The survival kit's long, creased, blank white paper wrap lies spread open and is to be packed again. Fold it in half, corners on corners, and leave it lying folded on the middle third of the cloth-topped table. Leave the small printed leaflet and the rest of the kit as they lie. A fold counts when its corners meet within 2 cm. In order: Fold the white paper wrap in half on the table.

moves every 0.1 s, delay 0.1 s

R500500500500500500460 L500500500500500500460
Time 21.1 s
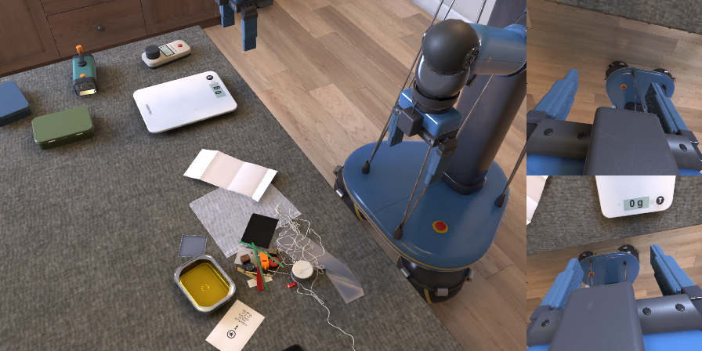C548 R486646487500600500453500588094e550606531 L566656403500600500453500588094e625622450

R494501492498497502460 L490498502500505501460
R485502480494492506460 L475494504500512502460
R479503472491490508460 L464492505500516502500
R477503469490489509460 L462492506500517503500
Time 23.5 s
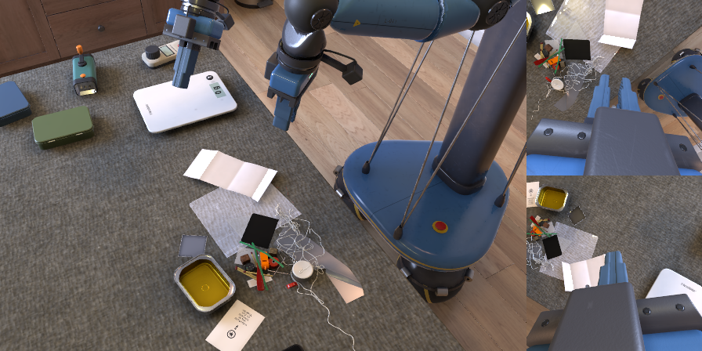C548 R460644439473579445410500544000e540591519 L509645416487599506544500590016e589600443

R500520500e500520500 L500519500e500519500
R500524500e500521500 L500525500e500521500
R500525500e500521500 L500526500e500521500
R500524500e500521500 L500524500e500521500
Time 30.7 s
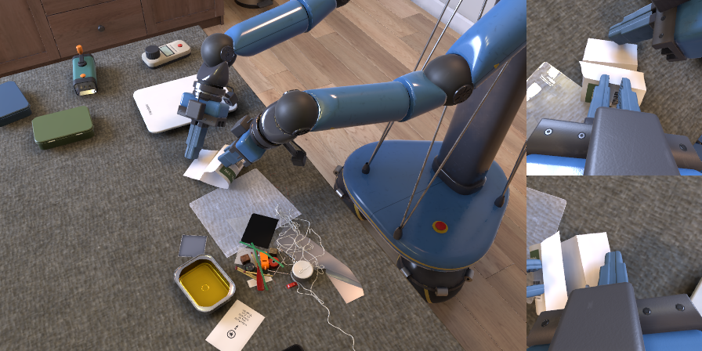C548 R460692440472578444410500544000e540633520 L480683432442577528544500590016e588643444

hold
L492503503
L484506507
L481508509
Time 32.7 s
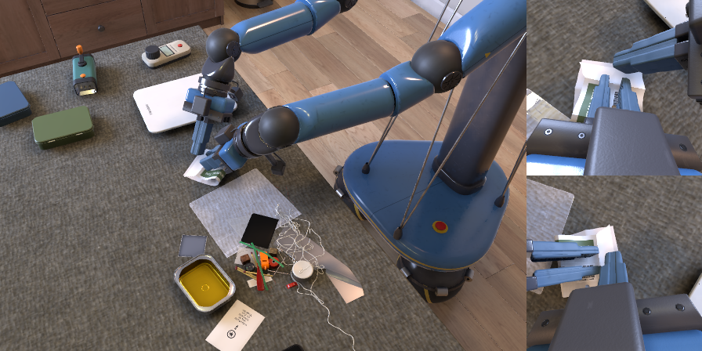C548 R465690441473579445410500543000e543637521 L470691437436570531543500590016e581635444

R500508500 L503497499497500494500
L507492498495500488500
L514492495493500485500
L519497493492500484500
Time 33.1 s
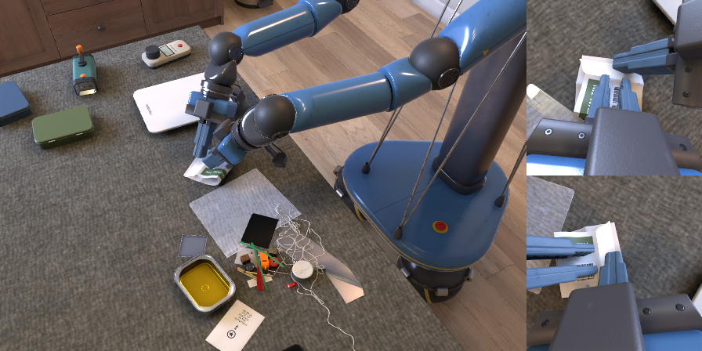C548 R465692441473579445410500543000e544638521 L473688435447581526543500590016e580633445

L518504493492500483500
L513507494493500483500
L508510497495500489500
L505511499498500496540
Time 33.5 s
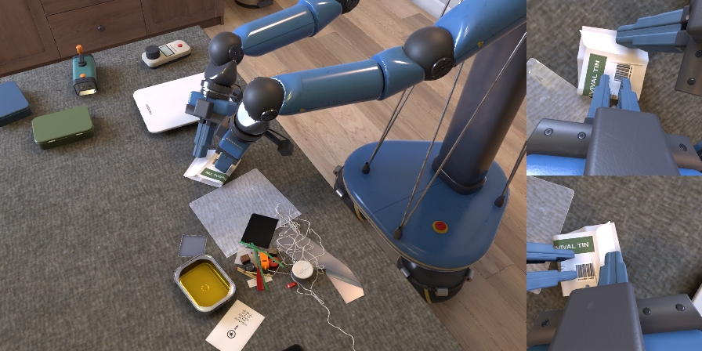C548 R465692441473579445410500544000e544638521 L479690433465592517543500590016e576629446

L503508499500500499540
L502504498500500500540
L502504499500500500540
L502504501500500499535
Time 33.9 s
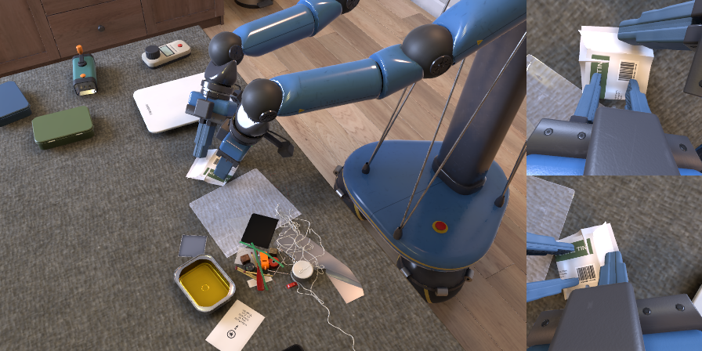C548 R465692441473579445410500543000e544638521 L479692433465592516543500590043e575628446

L501504501
hold
hold
L501501501
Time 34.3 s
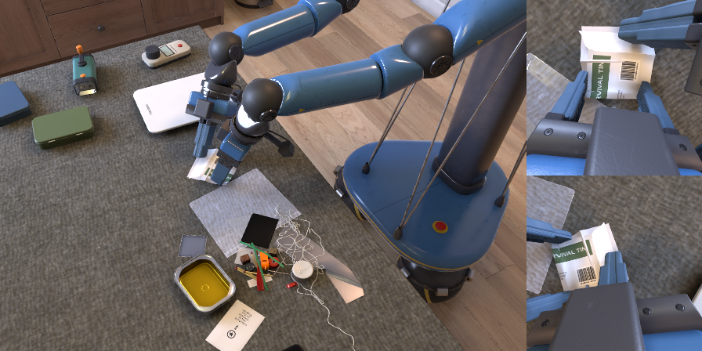C548 R465692441473579445410500543000e544638521 L479692432466593516543500590070e575628446

L503490500501501501500
R500504499 L505478497502501503500
R504504492 L508480490
R508504485 L511489484501500501500
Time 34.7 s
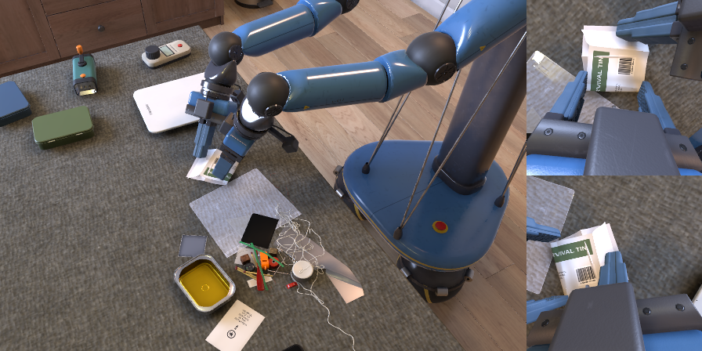C548 R465692440473579445410500544000e544638521 L481686432464592518544500590071e578632446

R510504481 L512494480
R511504480 L512495479
R512504480 L512494479
R512503481 L511494481
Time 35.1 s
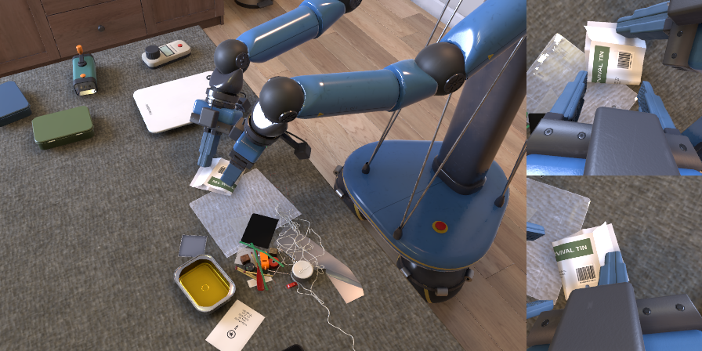C548 R468692433473579445410500544000e544635517 L487683423463591518543500590071e582635442

R508503488 L507497489
hold
L500501500
R501503500
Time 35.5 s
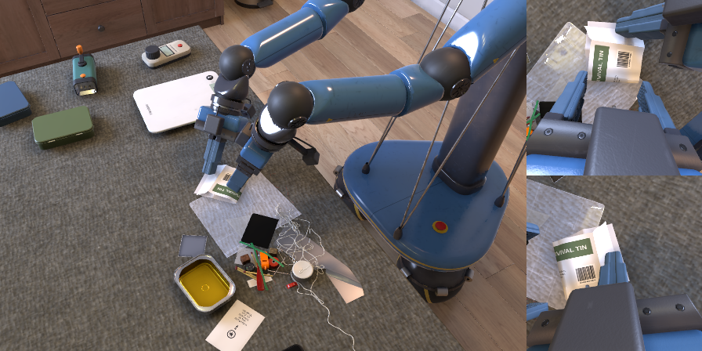C548 R471692428473579445410500544000e545633514 L489682419463591518544499590071e584636440

R501502500 L500498499500500501523
R502492501 L502487498501500503500
R502479503500500499540 L505475498502500505500
R502466513500500500540 L510468495503500506500
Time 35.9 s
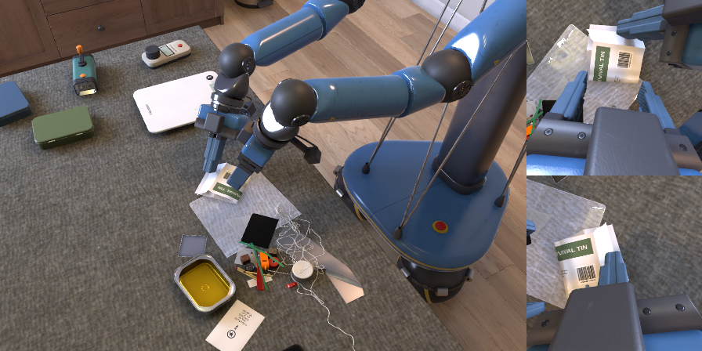C548 R471689429474579445410500543000e545634515 L490678419461590519544500590078e585637440

R503459524500500500540 L515466494503500506500
R506461531500500500540 L519468492503500506500
R507466532500500500540 L519474491503500505500
R505481521500499500540 L512486494502500503500
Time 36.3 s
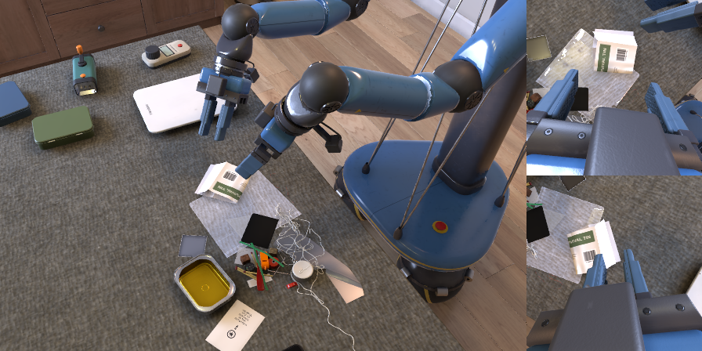C548 R473673439473579445410500544033e548642521 L497664415453585523543500590094e590641438

R502494507500499500540
R500501501500500499539 L500501500
R499501500
hold
